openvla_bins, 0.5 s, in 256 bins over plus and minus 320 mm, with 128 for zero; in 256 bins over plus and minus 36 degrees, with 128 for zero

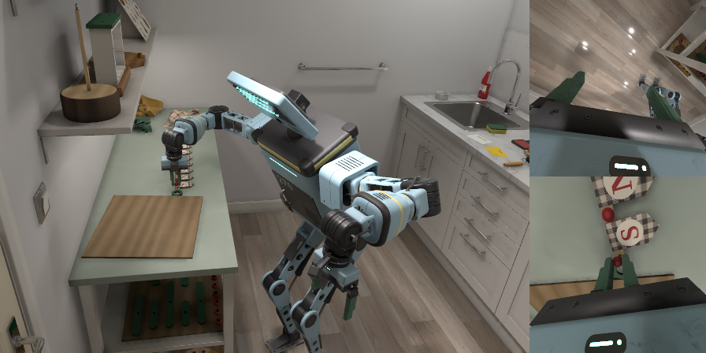R -388 26 1933, -3 88 47, 99 -5 16, 16. L 163 300 1081, -4 88 47, -55 -41 73, 110. Base. Camera 977, 4 -88 -47

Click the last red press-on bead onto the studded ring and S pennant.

129 132 130 128 128 128 1 128 128 128 128 128 128 255 128 128 128
